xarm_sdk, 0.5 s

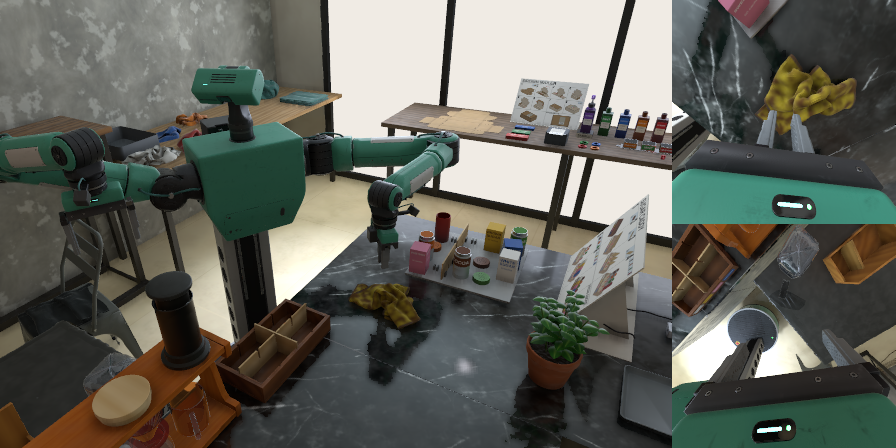R 384 -429 356, 0 0 -100, 0 -100 0, 110. L 476 234 120, 0 0 -100, 96 -29 0, 22. Base. Camera 1383 -400 863, -77 41 -49, 49 87 -3
right.set_servo_cartesian([384.1, -428.9, 355.6, -179.9, 0.1, 0.0])
right.set_gripper_position(850)
left.set_servo_cartesian([476.1, 234.5, 119.7, -180.0, 0.0, 73.1])
left.set_gripper_position(168)
base.move(0.0, 0.0, 0.0)

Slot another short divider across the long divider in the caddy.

right.set_servo_cartesian([383.7, -428.4, 355.4, -180.0, 0.1, 0.0])
left.set_servo_cartesian([450.5, 358.3, 123.3, -179.5, 0.2, 88.3])
base.move(0.0, -0.1, 0.0)
